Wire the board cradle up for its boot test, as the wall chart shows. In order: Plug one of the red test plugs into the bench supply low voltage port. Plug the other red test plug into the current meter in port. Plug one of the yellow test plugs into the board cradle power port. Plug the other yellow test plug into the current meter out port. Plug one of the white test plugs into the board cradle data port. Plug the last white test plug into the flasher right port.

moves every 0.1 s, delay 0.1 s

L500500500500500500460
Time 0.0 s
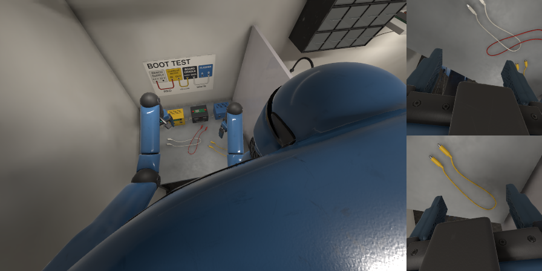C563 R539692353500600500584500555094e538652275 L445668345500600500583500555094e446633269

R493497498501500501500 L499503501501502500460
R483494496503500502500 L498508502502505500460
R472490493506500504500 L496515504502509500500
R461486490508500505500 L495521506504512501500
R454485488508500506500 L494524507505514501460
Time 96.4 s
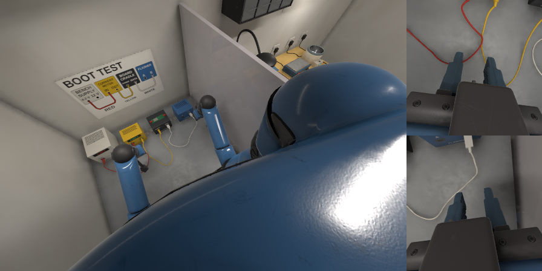C563 R493677373479593531583500555031e533651285 L413675311479593532583500555035e445651221

hold
hold
hold
hold
hold
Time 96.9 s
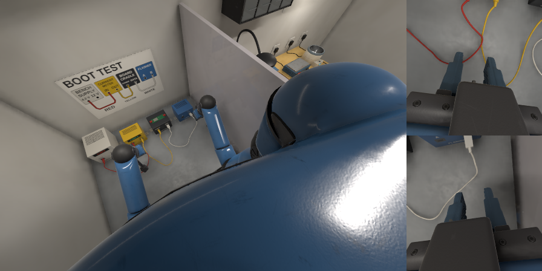C563 R493677373479593531583500555031e533651285 L413675311479593532583500555035e445651221

hold
hold
hold
hold
hold
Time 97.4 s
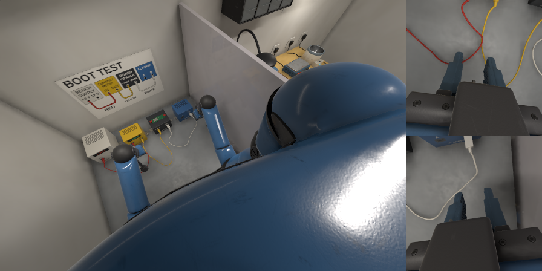C563 R493677373479593531583500555031e533651285 L413675311479593532583500555035e445651221

done
